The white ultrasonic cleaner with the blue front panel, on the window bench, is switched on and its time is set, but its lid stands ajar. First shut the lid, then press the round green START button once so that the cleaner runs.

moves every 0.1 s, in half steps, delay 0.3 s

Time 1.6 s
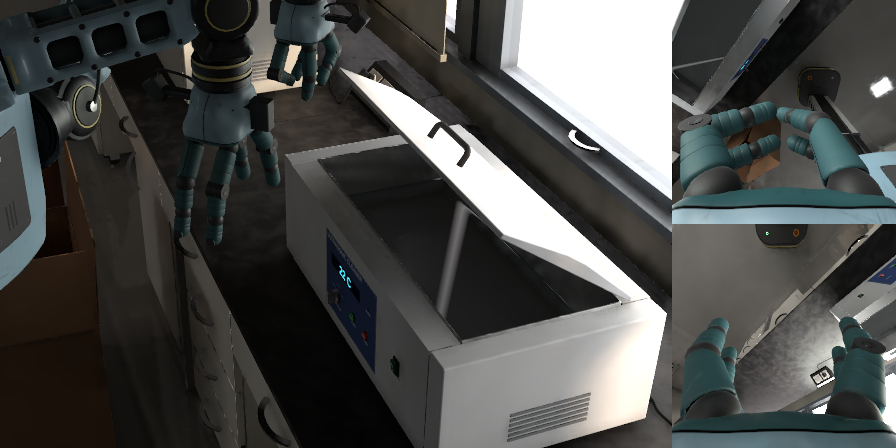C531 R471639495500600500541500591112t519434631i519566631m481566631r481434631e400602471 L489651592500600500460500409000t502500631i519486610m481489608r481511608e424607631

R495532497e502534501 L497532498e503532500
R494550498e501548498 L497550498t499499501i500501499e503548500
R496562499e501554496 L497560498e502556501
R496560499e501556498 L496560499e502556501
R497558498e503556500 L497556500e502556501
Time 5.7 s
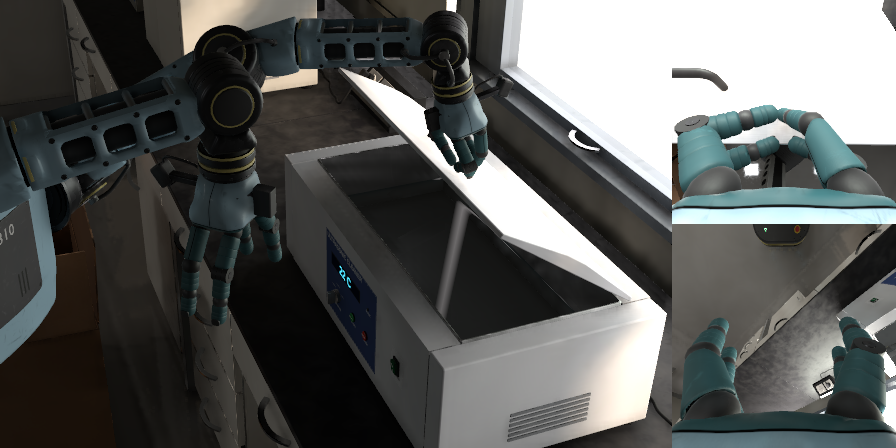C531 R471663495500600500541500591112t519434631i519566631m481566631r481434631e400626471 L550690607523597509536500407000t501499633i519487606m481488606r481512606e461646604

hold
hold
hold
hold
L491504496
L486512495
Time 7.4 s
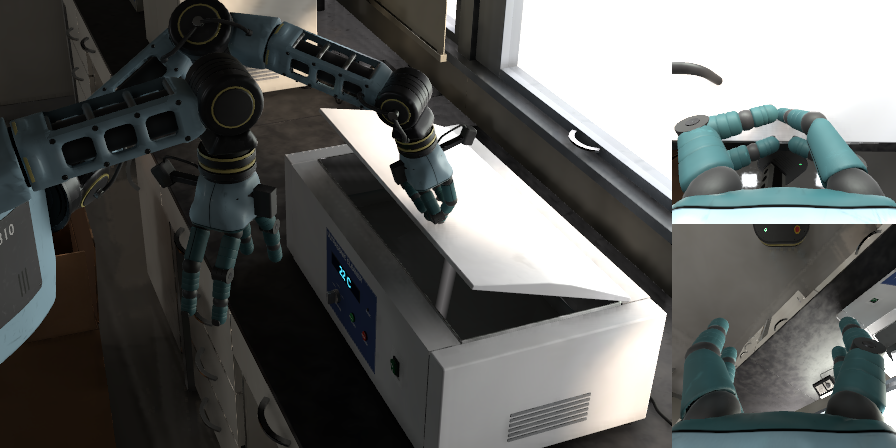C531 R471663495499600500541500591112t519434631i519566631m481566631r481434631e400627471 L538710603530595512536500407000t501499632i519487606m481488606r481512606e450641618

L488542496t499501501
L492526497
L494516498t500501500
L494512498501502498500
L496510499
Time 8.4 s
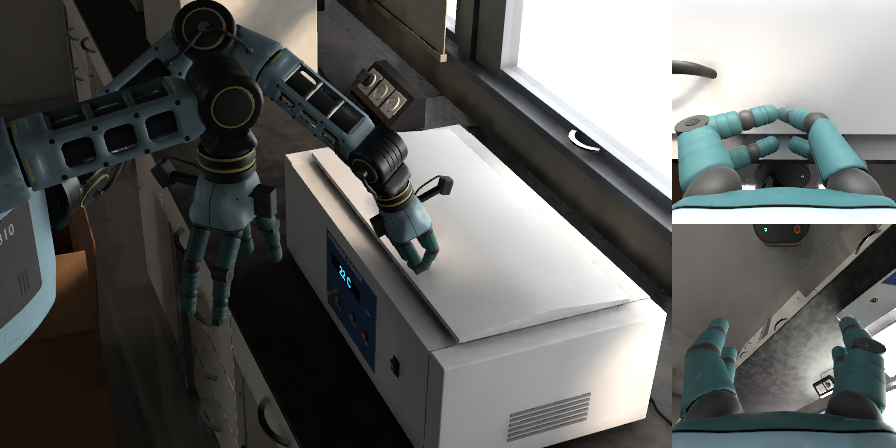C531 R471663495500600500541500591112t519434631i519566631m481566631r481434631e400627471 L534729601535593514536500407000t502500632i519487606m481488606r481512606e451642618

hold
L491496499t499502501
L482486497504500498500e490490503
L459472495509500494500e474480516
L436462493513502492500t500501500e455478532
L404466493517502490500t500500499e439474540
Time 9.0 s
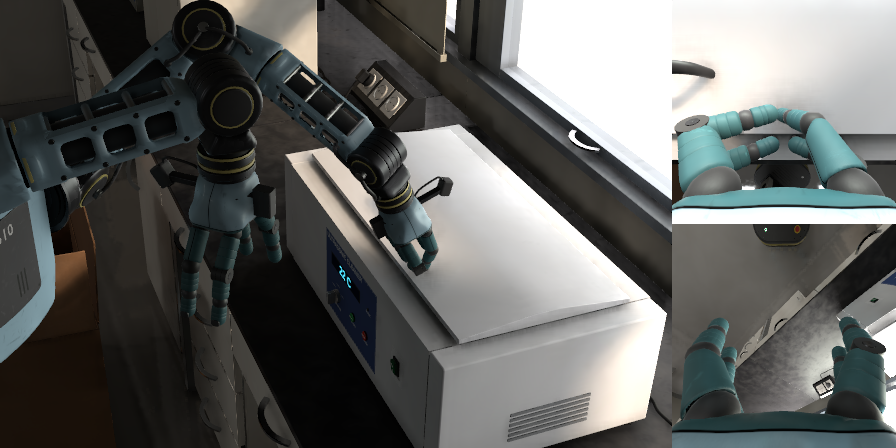C531 R471663495500600500541500591112t519434631i519566631m481566631r481434631e400627471 L534729601535593513536500407000t501498632i519487606m481488606r481512606e451642618

L379482497521502488500e431478544
L367502503522502486500e435480539
L365524509522502486500e445480525
L378552519524502487500e473488510
L394576525525502486500
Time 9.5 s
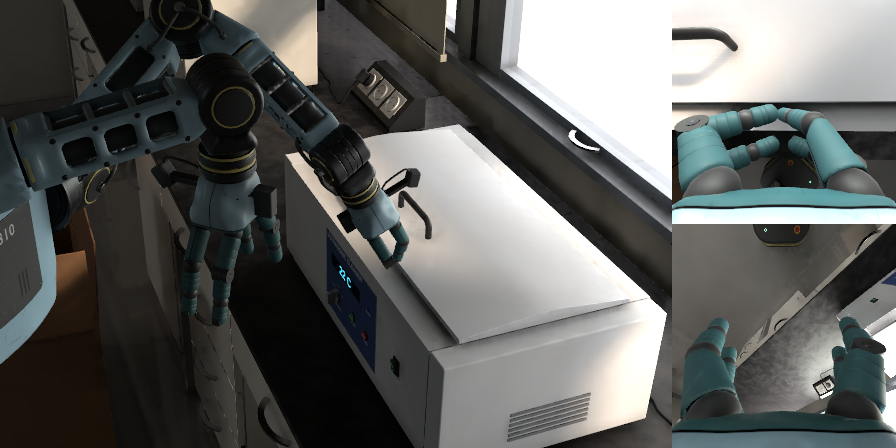C531 R471663495499600500541500591112t519434631i519566631m481566631r481434631e400627471 L520724600541589521535506406000t501500632i519487606m481488606r481512606e441637624

L417598529522504486500
L438614532521504488500
L454624533518504488500e574596516
L464628536518502488500e576614515
L479624539517502487500e563622515
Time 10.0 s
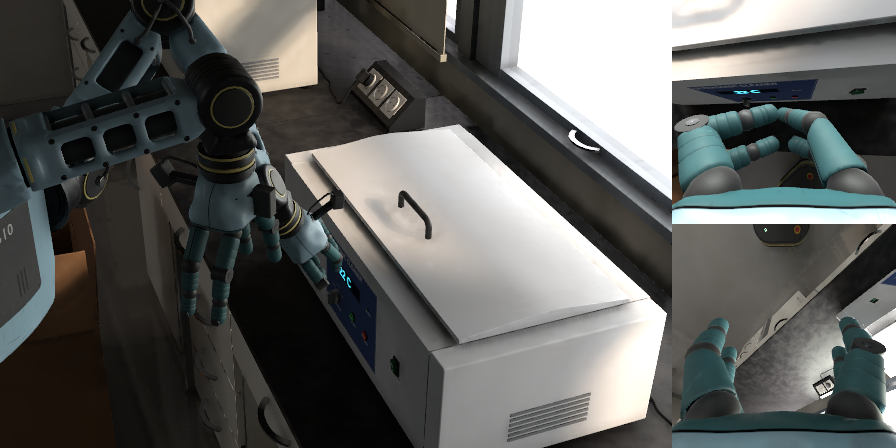C531 R471663495499600500541500591112t519434631i519566631m481566631r481434631e400627471 L497735605551579535534518408000t501500632i519487606m481488606r481512606e436636628

L495614541515502489500e543622519
L519592543511502491500
L537570541
L543544533
L536524521
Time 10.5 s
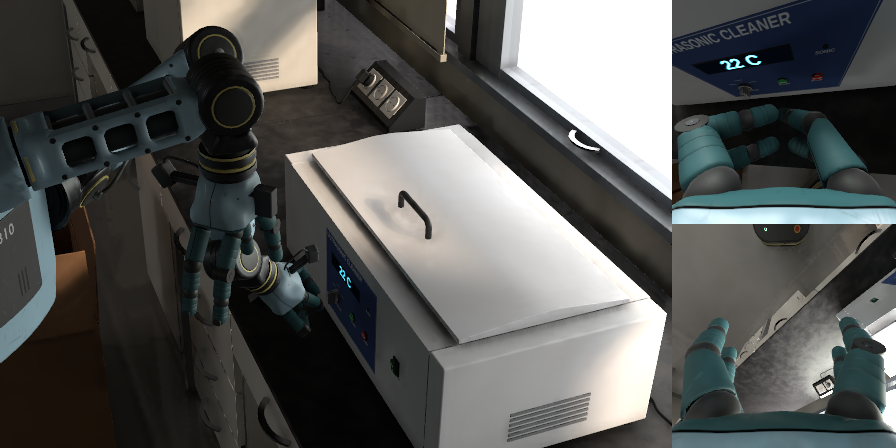C531 R471663495500600500541500591112t519434631i519566631m481566631r481434631e400626471 L492760613558570543534527410000t501500632i519487606m481488606r481512606e450659631

L525508510
hold
hold
L498498499
hold
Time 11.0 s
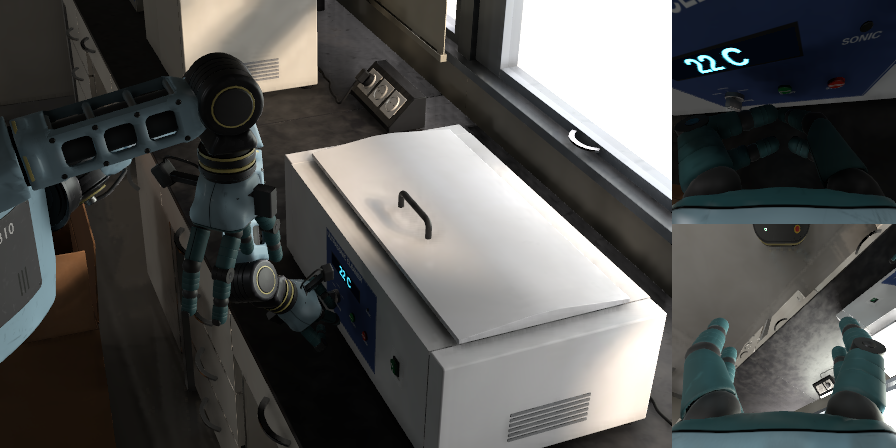C531 R471663495500600500541500591112t519434631i519566631m481566631r481434631e400626471 L498770619559567545535529411000t501500632i519487606m481488606r481512606e452668632

hold
L500498500
L504498501
L508496503
L512496504
L512496504
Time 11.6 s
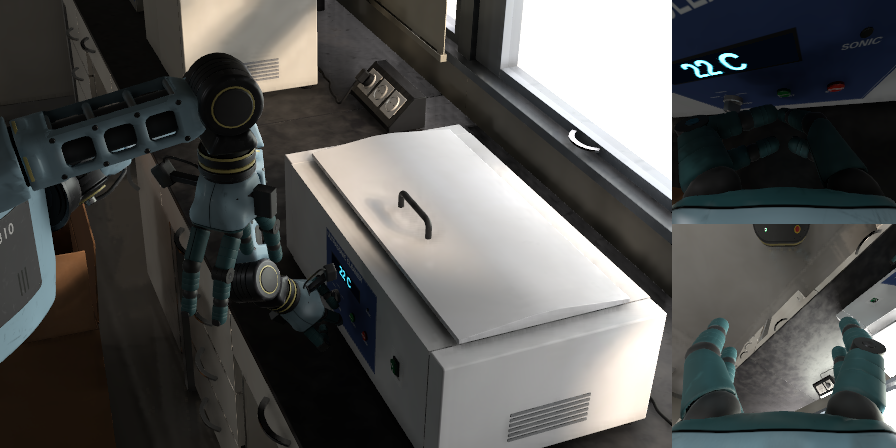C531 R471663495500600500541500591112t519434631i519566631m481566631r481434631e400626471 L500770619559567544534529411000t501500632i519487606m481488606r481512606e452668632

L512496504
L511496505
L511498505
L511498505
L509498504
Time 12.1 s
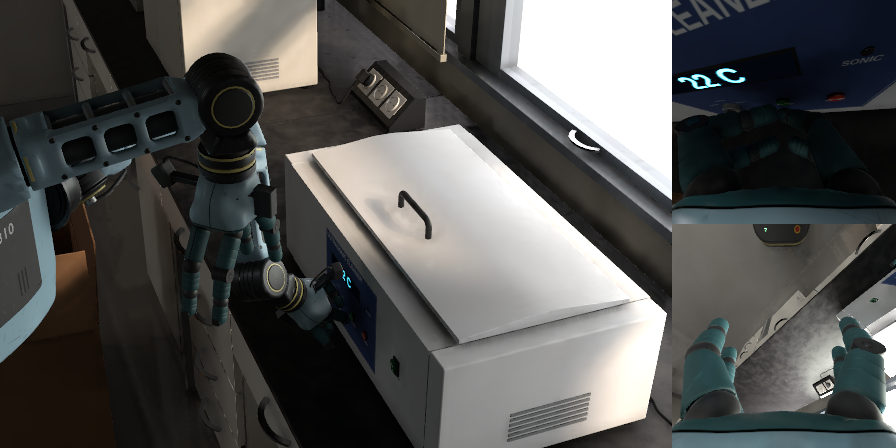C531 R471663495500600500541500591112t519434631i519566631m481566631r481434631e400626471 L503770620559567544534529411000t501500632i519487606m481488606r481512606e452668632

L509498504
L498498499
hold
hold
L497498500
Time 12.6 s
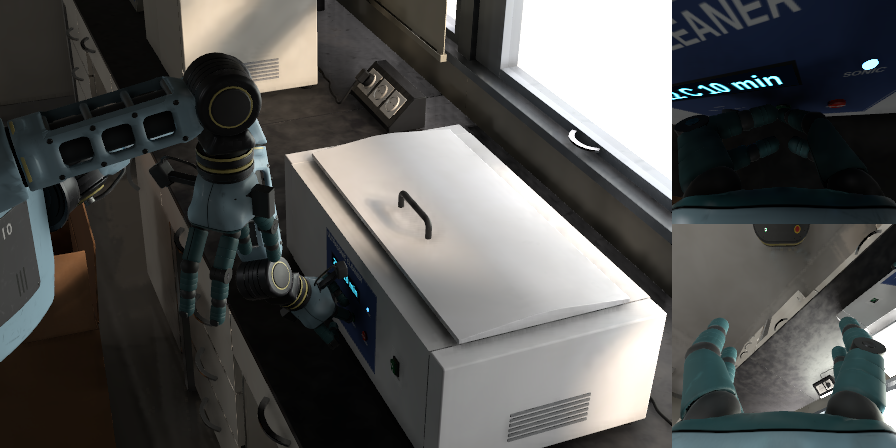C531 R470663495500600500541500591112t519434631i519566631m481566631r481434631e400626471 L504770621559568544534529411000t501500632i519487606m481488606r481512606e452668632

hold
Lt500500501
L496498499
L486498495
L471498489t500501500
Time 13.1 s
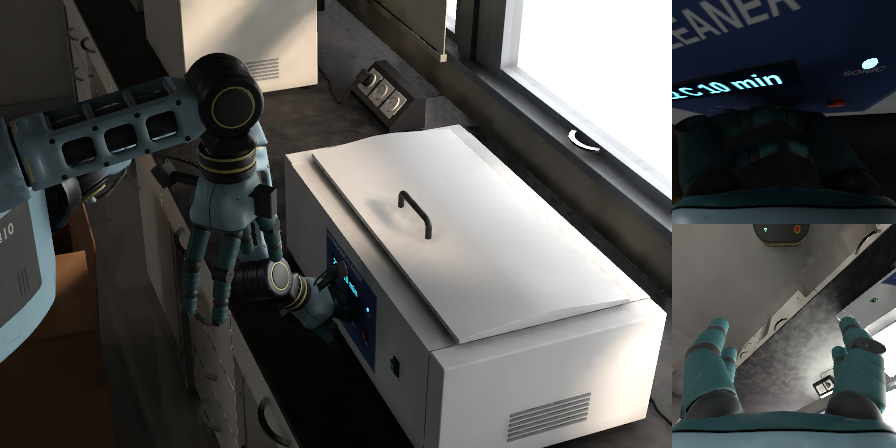C531 R471663495500600500541500591112t519434631i519566631m481566631r481434631e400626471 L504770621559567544534529411000t501500632i519487606m481488606r481512606e452668632

L445492478
L419486469t500500499
L405478464
L405472464e496492502
L423474470
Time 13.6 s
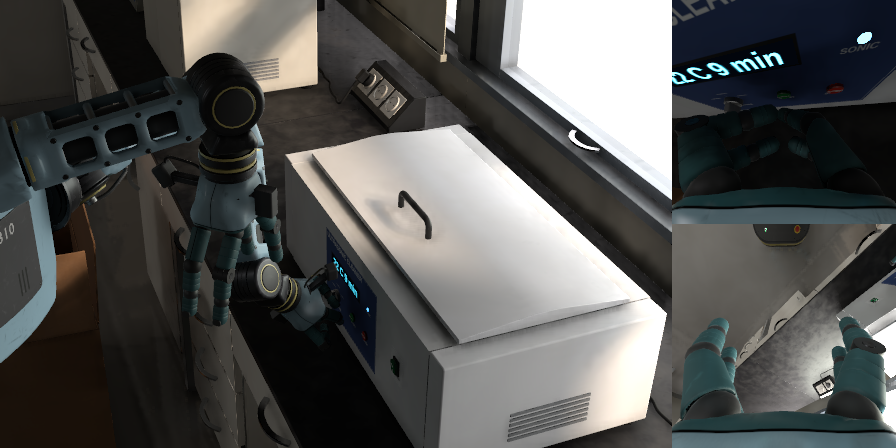C531 R471664495499600500541500591112t519434631i519566631m481566631r481434631e400626471 L498770618559567544534529411000t501500633i519487606m481488606r481512606e451668632

L446480479
L469488488
hold
hold
hold
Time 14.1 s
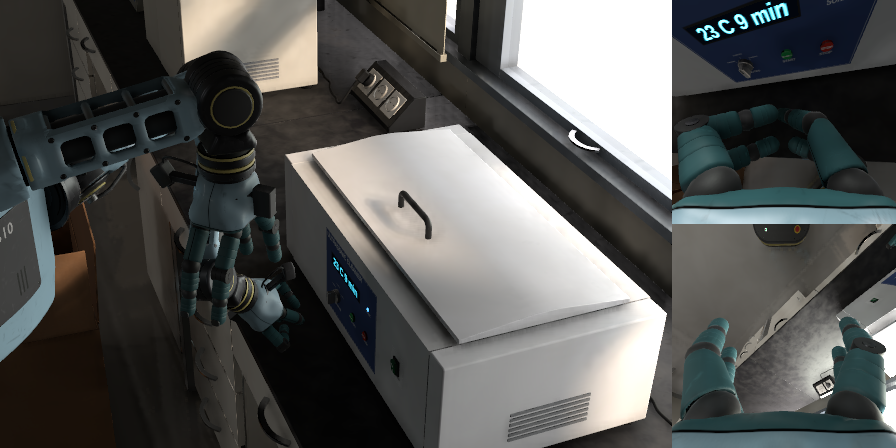C531 R471663495500600500541500591112t519434631i519566631m481566631r481434631e400626471 L483765612560567544534529410000t501499632i519487606m481488606r481512606e450667633

hold
hold
hold
L500500500
hold
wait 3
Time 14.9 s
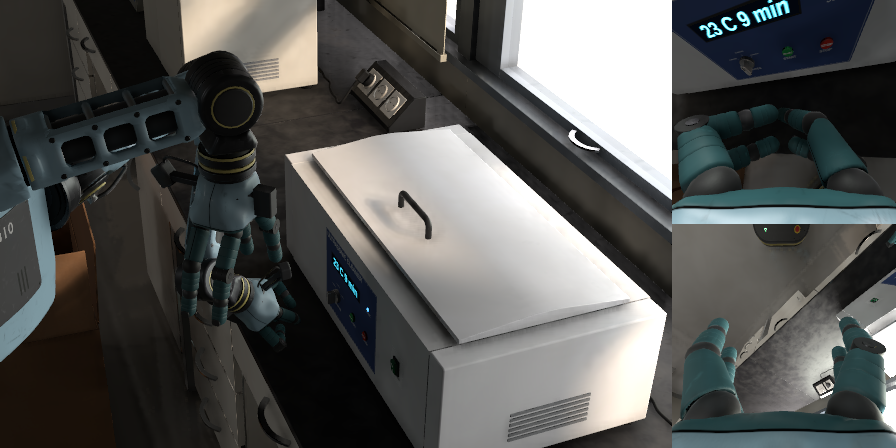C531 R471663495500600500541500591112t519434631i519566631m481566631r481434631e400626471 L482765612559567544534529411000t501499632i519487606m481488606r481512606e450667633

hold
hold
hold
hold
hold
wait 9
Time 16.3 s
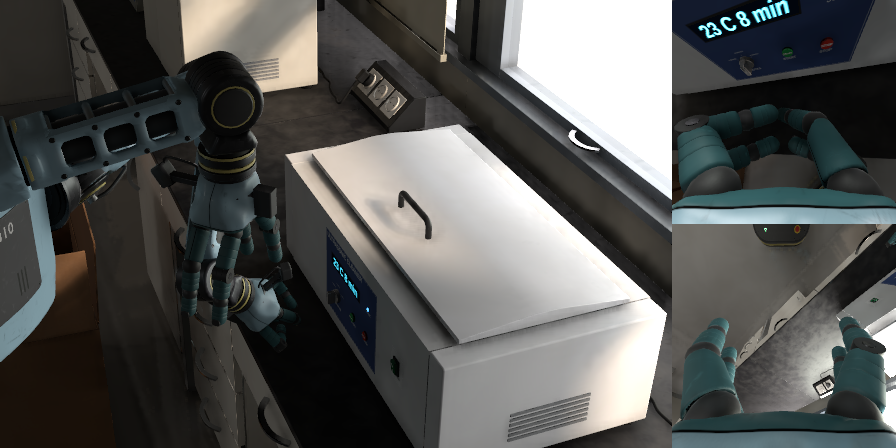C531 R471663495500600500541500591112t519434631i519566631m481566631r481434631e400626471 L482765612559567544534529411000t501499632i519487606m481488606r481512606e450667634

done
